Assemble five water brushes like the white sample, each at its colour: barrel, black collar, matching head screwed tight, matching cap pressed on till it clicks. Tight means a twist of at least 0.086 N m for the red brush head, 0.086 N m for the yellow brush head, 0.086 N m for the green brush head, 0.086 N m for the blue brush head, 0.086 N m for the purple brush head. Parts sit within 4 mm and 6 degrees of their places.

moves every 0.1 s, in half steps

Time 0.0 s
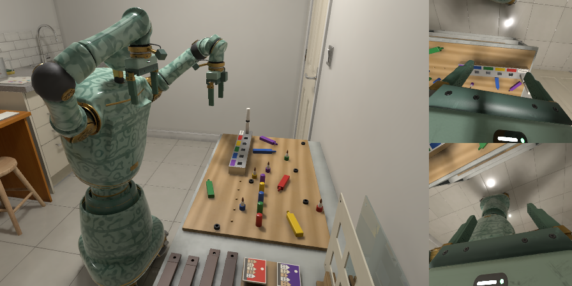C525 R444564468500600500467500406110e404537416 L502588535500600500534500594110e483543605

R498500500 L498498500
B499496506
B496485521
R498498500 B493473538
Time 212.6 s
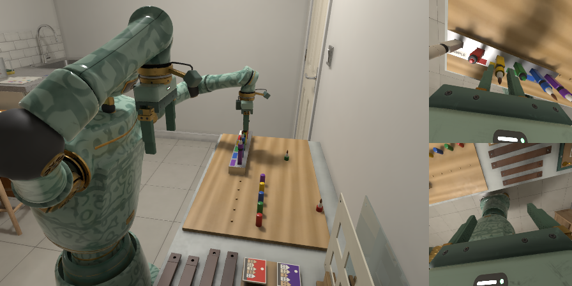C525 R471564388499600500480500402110e438537331 L533617530500600500504500400030e473579566

L498498500500390500500
L500498500500390500500
L500498500500388500500
L500500500500390502500e496484502
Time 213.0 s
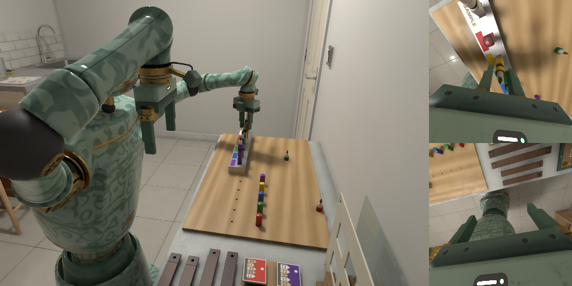C525 R471564388499600500480500402110e438537331 L533616530500600500576500436030e472577566

L500500500498390502500
L498498500500390500500
L498498500500390500500
L500498500500390500500
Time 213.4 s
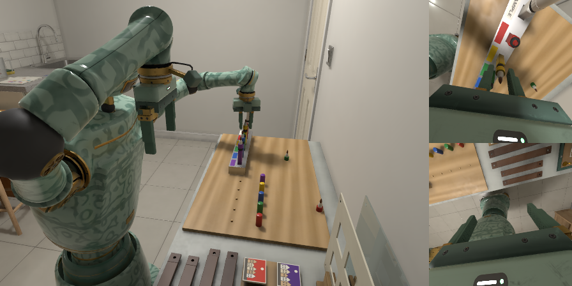C525 R471564388499600500480500402110e438537331 L533617530500600500600500503030e472575566

L500498500498390500500
L498498500498390500500
L498498500500388500500e496486498
L498498500500388502500
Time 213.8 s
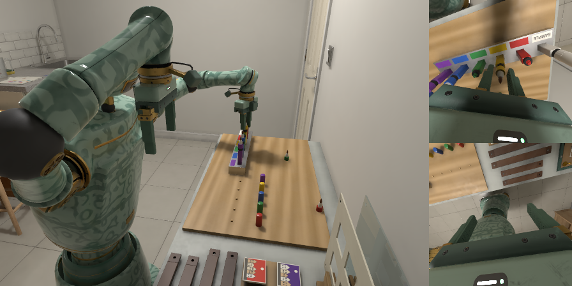C525 R471564388499600500480500402110e438537331 L534616530501600500556499583030e471573566

L498498500498390500500
L500498500498390500500
L500498500500390500500
L500498500500390500500
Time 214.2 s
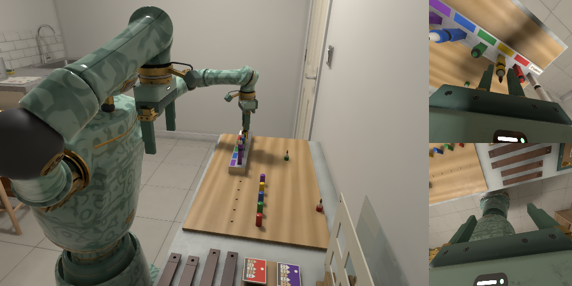C525 R471564388499600500480500402110e438537331 L534616530500600501477499597030e471570566

L498498500498390500500
L498500500498390500500e500500500
L498498500500396500500
L498500500500436502500
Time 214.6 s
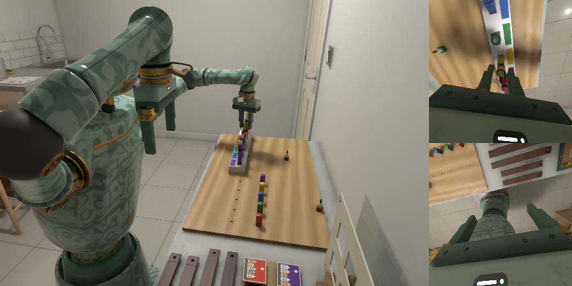C525 R471564388499600500480500402110e438537331 L534616530500600501418500558030e471569566

L498498500500478500500
hold
hold
L500498500498500500483
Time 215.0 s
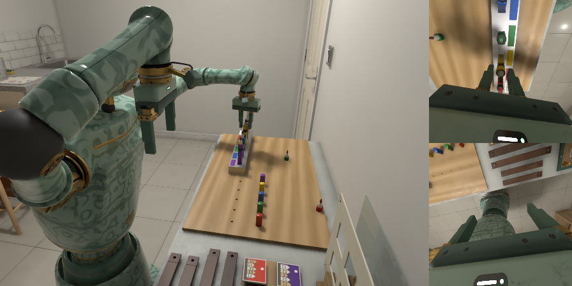C525 R471564388500600500480500402110e438537331 L533616530500600501409500541030e471569566

hold
hold
hold
L498500500502508500500
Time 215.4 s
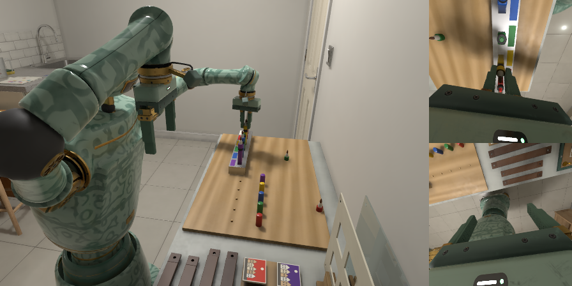C525 R471564388499600500480500402110e438537331 L534616530500600500409500541018e470569566

L498500500502548500500
L500500500500588500500
L500500500500606500500
L500500500500610500500
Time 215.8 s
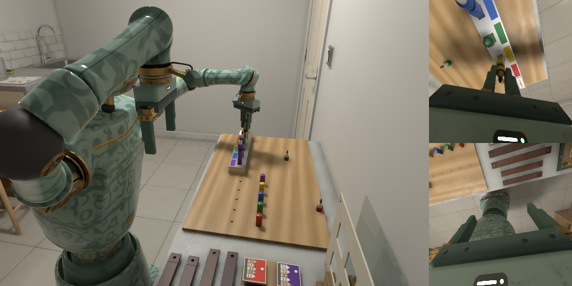C525 R471564388500600500480500402110e438537331 L534616530500600500444500583018e471571566

L500500502502610498500
L498500502502612498500
L498500500502610498500
L500500500502612500500
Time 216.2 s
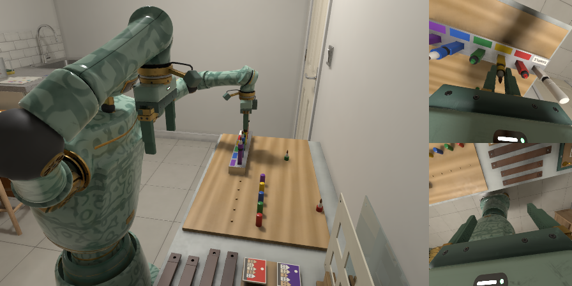C525 R471564388500600500480500402110e438537331 L533616530501600500524500597018e471574566

L500500500502610500500
L500500500502610500500
L500500502500610498500e500502502
L500500502500610498500
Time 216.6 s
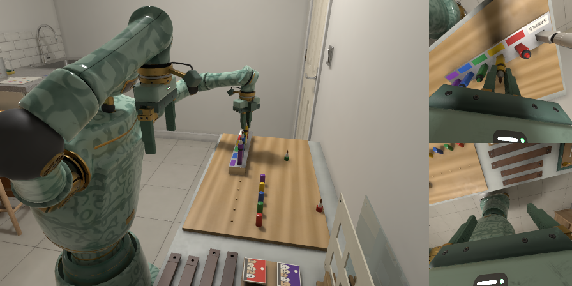C525 R471564388500600500480500402110e438537331 L534616530500600499588500548018e472576566

L500500502502612498500
L500500500502612498500
L500500500502610498500
L498500500500610498500
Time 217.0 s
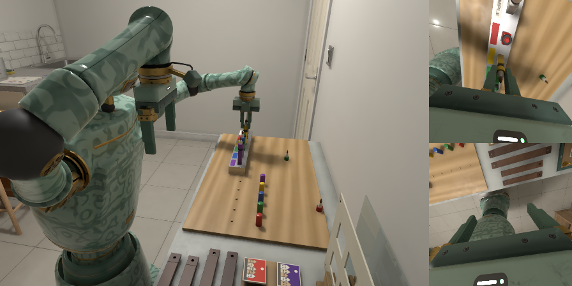C525 R471564388500600500480500402110e438537331 L534616530500600500594500467018e473578566

L498500500500610498500
L500500500500612498500
L500500500502610500500
L500500500502610500500
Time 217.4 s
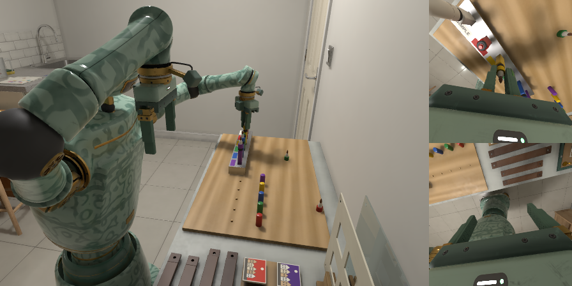C525 R471564388500600500480500402110e438537331 L533616530499600500539500408018e473580566

L500500500500610498500
L498500500500610498500
L498500500500612498500e500504500
L500500500500610500500
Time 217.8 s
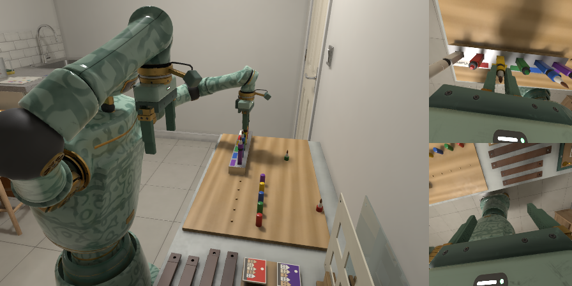C525 R471564388500600500480500402110e438537331 L533616530500600500458500409018e474582566

L500500502502610500500
L500500502502602498500
L500500500500564498500
L500500500500524500500
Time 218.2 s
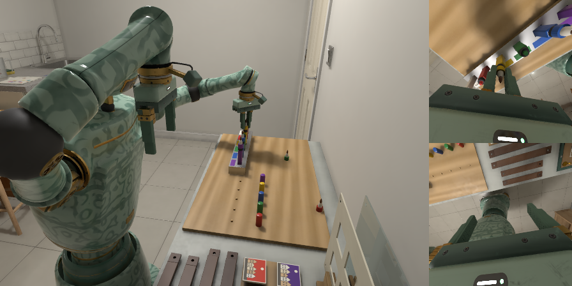C525 R471564388499600500480500402110e438537331 L533616530499600500411500454018e474584565

hold
hold
L498500500500500500512
hold
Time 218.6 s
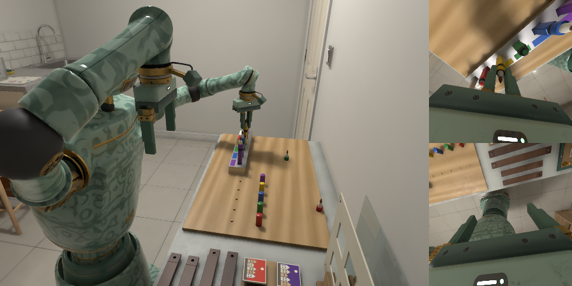C525 R471564388500600500480500402110e438537331 L533616530499600500409499458026e475584565

hold
L500498500
L500498500500492498500
L500498500500454498500
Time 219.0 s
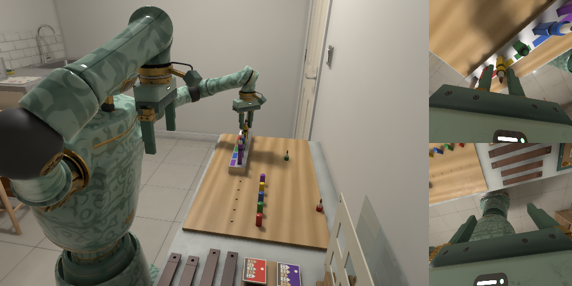C525 R471564388499600500480500402110e438537331 L534616530500600500410500456030e474584565

L498498500500412500500
L498498500500392502500
L498500500500390500500
L500500500500390500500
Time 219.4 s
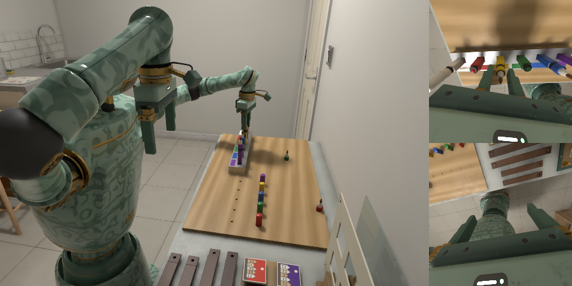C525 R471564388500600500480500402110e438537331 L533616530499600500453500411030e474582566

L500498500498390500500
L498498500498390500500
L498500500500388500500
L498500500500390500500
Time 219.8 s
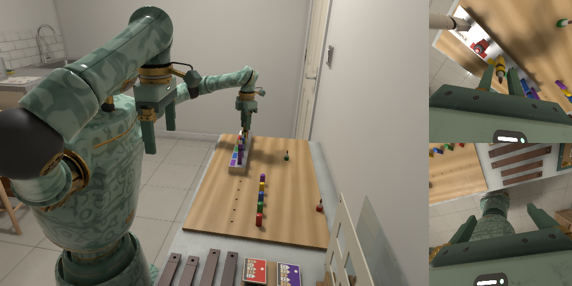C525 R471564388499600500480500402110e438537331 L533616530500600499534500406030e473580566

L500498498500390500500
L500498500500390500500
L500498500498390500500e496486502
L498498500498390500500
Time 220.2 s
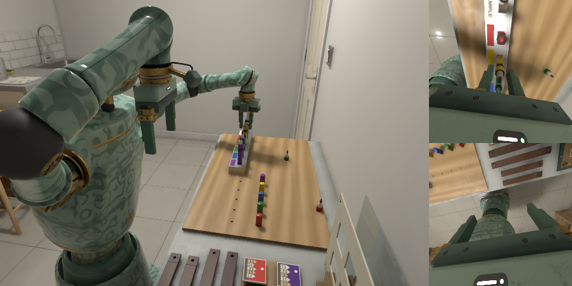C525 R471564388499600500480500402110e438537331 L534616530501600500596499473030e472578566

L498498500500390502500
L498500500500392502500
L500500500498390500500
L498498500498390500500
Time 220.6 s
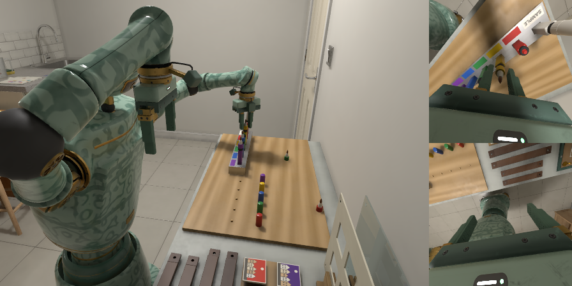C525 R471564388499600500480500402110e438537331 L534617530500600500585500552030e472576566

L498498500500388500500
Re500500500 L500498500500390500500e498484498
L500498500500390500500
L498498500498388500500
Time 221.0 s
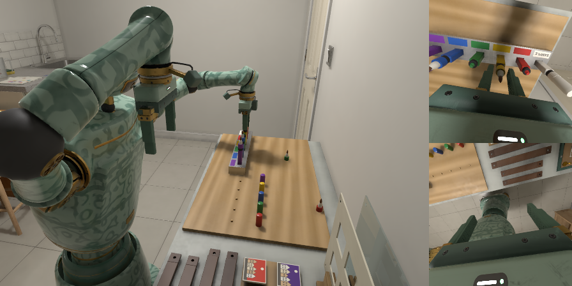C525 R471564388499600500480500402110e438537331 L534616530501600501519499598030e471574566

L498500500498388500500
L498500500498390500500
L498498500500390502500
L498498498500390502500
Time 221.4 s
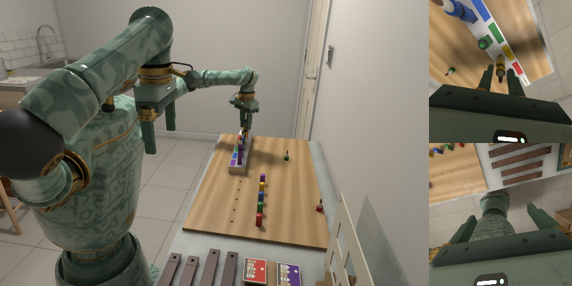C525 R471564388499600500480500402110e438537331 L533616531500600501439499580030e471572566

L500498498500398500500e494482498
L500498500500436498500
hold
L498500500498498500500
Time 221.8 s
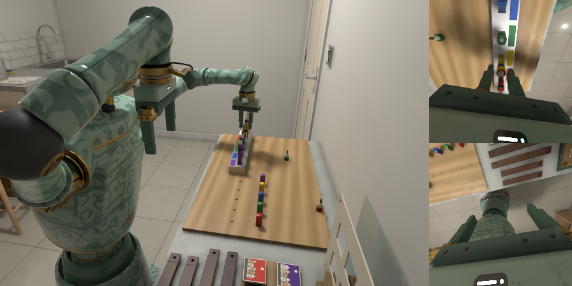C525 R471564388499600500480500402110e438537331 L534616530500600501409500541030e471569566

hold
L498500500500500500483
hold
hold
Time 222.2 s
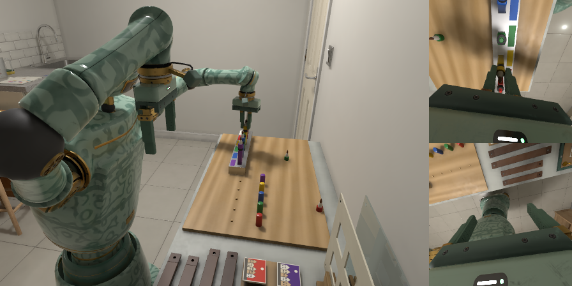C525 R471564388500600500480500402110e438537331 L533616530500600500409500541018e471569566

hold
L500498500500524500494
L500498500500570500500
L500500502502600500500
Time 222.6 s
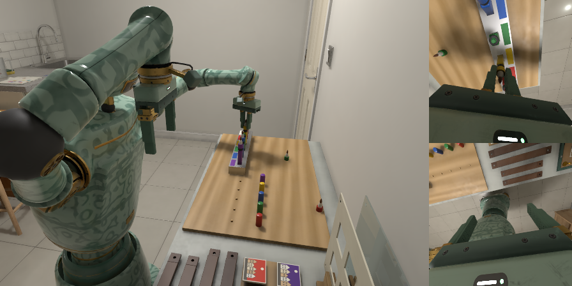C525 R471564388499600500480500402110e438537331 L534616530500600500428500570018e471570566

L500500502502608498500
L498498500500610498500
L498498500500612500500
L500500500502610500500
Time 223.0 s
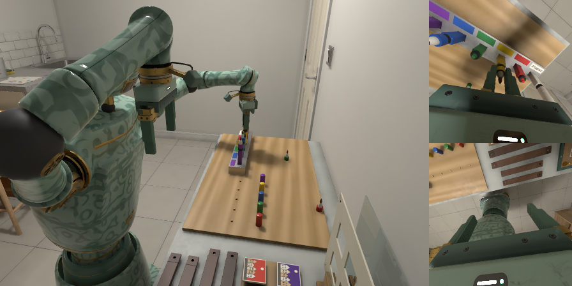C525 R471564388499600500480500402110e438537331 L534616530500600500503500600018e471573566

L500500500502610500500
L500500500502610498500
L498500502502610498500e500504502
L498498502502610498500
